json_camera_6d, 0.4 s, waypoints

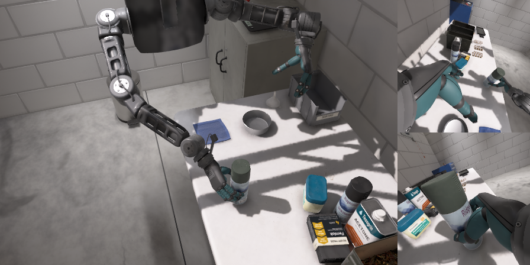R 146 193 1114, 84 40 38, -4 73 -68, 58, tips 16 11 124, 20 83 125, 4 85 125, -13 82 122. L 315 -179 1115, -62 68 39, -58 -73 35, 96, tips 15 12 123, 21 -106 124, 4 -106 125, -13 -107 122. Base. Camera 1029, -4 -68 -73
{"right": {"position": [0.146, 0.193, 1.114], "rotation": [0.546, -0.557, -0.625, -0.039, 0.729, -0.684], "gripper": 0.058, "thumb": [0.016, 0.011, 0.124], "index": [0.020, 0.083, 0.125], "middle": [0.004, 0.085, 0.125], "ring": [-0.013, 0.082, 0.122]}, "left": {"position": [0.315, -0.179, 1.115], "rotation": [-0.523, 0.007, -0.852, -0.581, -0.734, 0.351], "gripper": 0.096, "thumb": [0.015, 0.012, 0.123], "index": [0.021, -0.106, 0.124], "middle": [0.004, -0.106, 0.125], "ring": [-0.013, -0.107, 0.122]}, "base": [0.000, 0.000, 0.000]}

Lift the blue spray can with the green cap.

{"right": {"position": [0.146, 0.190, 1.111], "rotation": [0.547, -0.556, -0.626, -0.031, 0.734, -0.678], "gripper": 0.043, "thumb": [0.022, 0.071, 0.097], "index": [0.020, 0.046, 0.115], "middle": [0.005, 0.063, 0.120], "ring": [-0.012, 0.074, 0.121]}, "left": {"position": [0.311, -0.175, 1.112], "rotation": [-0.523, -0.007, -0.852, -0.572, -0.738, 0.358], "gripper": 0.096, "thumb": [0.015, 0.012, 0.123], "index": [0.021, -0.106, 0.124], "middle": [0.004, -0.106, 0.125], "ring": [-0.013, -0.107, 0.122]}, "base": [0.000, 0.000, 0.000]}
